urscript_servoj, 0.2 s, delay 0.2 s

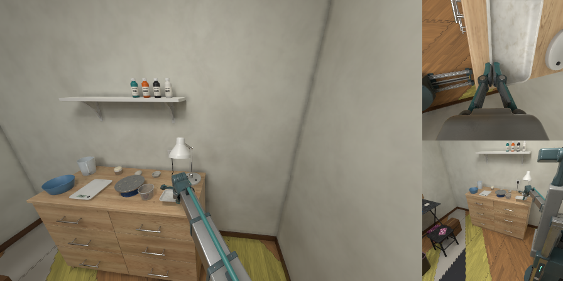R joints -35 97 132 132 -1 -75 -57, 711 459 78, 32 21 -92, 95 0 32, 2. Torso joints 527. Base. Camera 48 180 738, 93 10 -35, 11 -99 0
servoj([-0.6099, 1.6968, 0.132, 0.132, -0.0098, -1.3065, -0.9967])
rq_move(250)
set_torso([0.527])
set_base([0.000, 0.000, 0.0000])

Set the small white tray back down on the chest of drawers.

servoj([-0.5709, 1.6287, 0.122, 0.122, 0.0554, -1.2361, -1.0342])
rq_move(255)
